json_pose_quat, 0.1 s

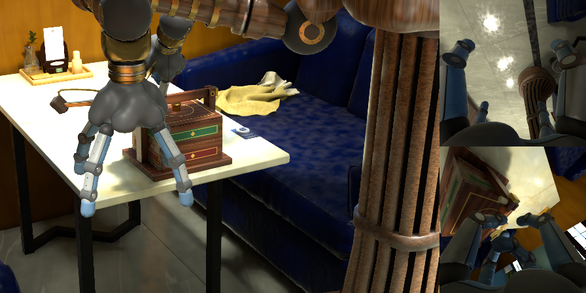R 602 307 265, 66 -17 -73, 71 -19 68, 0, tips 0 -30 179, 25 0 179, 0 -26 113, -25 0 179. L -61 799 358, 0 0 -100, 94 34 0, 195, tips 0 110 179, 110 0 179, 0 -110 179, -110 0 179. Base. Camera -1006 1392 895, 71 -59 -39, -63 -77 2
{"right": {"position": [0.602, 0.307, 0.265], "rotation": [0.289, 0.739, 0.566, 0.223], "gripper": 0.000, "thumb": [0.000, -0.030, 0.179], "index": [0.025, 0.000, 0.179], "middle": [0.000, -0.026, 0.113], "ring": [-0.025, 0.000, 0.179]}, "left": {"position": [-0.061, 0.799, 0.358], "rotation": [0.001, -0.575, -0.818, 0.001], "gripper": 0.195, "thumb": [0.000, 0.110, 0.179], "index": [0.110, 0.000, 0.179], "middle": [0.000, -0.110, 0.179], "ring": [-0.110, 0.000, 0.179]}, "base": [0.000, 0.000, 0.000]}

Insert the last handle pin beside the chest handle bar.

{"right": {"position": [0.644, 0.262, 0.281], "rotation": [0.246, 0.819, 0.495, 0.152], "thumb": [0.000, -0.029, 0.179], "index": [0.025, 0.000, 0.178], "middle": [0.000, -0.026, 0.114]}, "left": {"position": [-0.060, 0.798, 0.359], "rotation": [0.002, -0.575, -0.818, 0.001]}}
